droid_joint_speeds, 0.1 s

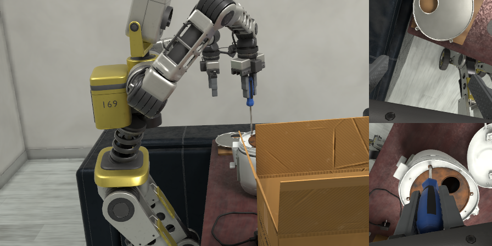R joints 140 2 -123 96 -39 64 119, 372 32 321, 3 3 -100, 78 63 4, 24. L joints 132 98 -120 128 93 -103 31, 287 390 241, 0 0 -100, 0 -100 0, 110. Torso joints 396. Base. Camera 97 -1621 817, 3 94 -33, 100 -6 -7

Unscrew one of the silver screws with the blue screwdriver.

[-0.40, -0.08, 0.29, -0.43, -0.25, 0.52, -1.39, 1.00, 0.00, 0.00, 0.00, 0.01, 0.00, 0.00, 0.00, 0.00, 0.000, 0.000, 0.000, 0.00]
